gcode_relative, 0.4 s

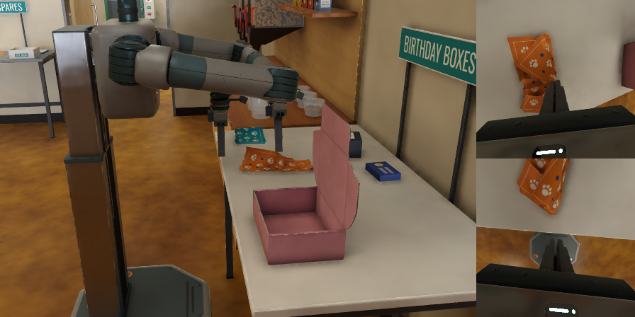R 342 19 883, 0 0 -100, -5 -100 0, 8. L 555 27 884, -1 -31 -95, -4 -95 32, 2. Base. Camera 254 -1580 1474, 9 93 -36, 100 -10 -1

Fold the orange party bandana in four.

T1 G91 G1 X0.1 Y-0.7 Z0.0 A0.0 B0.0 C0.0 S9.0
T2 G91 G1 X1.6 Y-41.7 Z-9.7 A13.8 B-0.6 C-0.1 S5.5
